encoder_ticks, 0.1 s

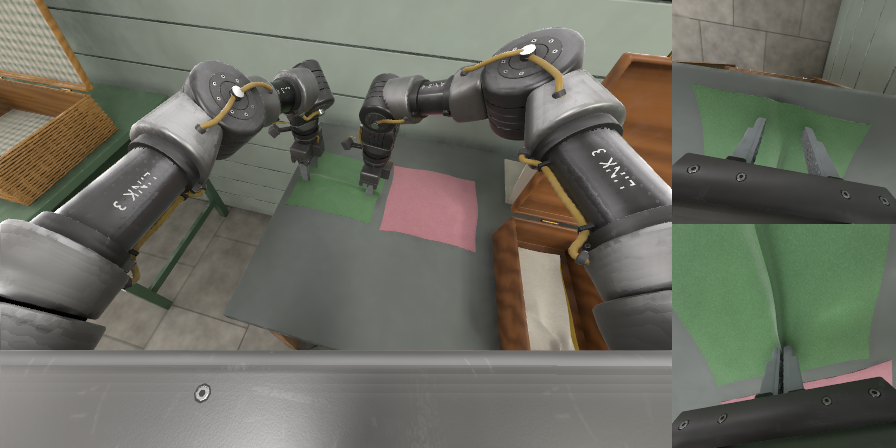R joints 95 3 -125 68 -59 16 88, 604 -99 13, 0 0 -100, 94 -34 0, 2. L joints 91 -12 -138 34 -59 39 -144, 670 78 30, 0 0 -100, 94 -35 0, 48. Torso joints 702. Base. Head 0 57. Camera 119 0 585, 54 0 -84, 0 -100 0
3125,2080,631,2820,1376,2235,3054,2,3084,1915,479,2434,1379,2492,411,48,702,0,0,2048,2048,2699

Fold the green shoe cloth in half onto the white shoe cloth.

3121,2079,630,2816,1379,2235,3053,0,3081,1912,474,2428,1382,2496,411,48,702,0,0,2048,2048,2699
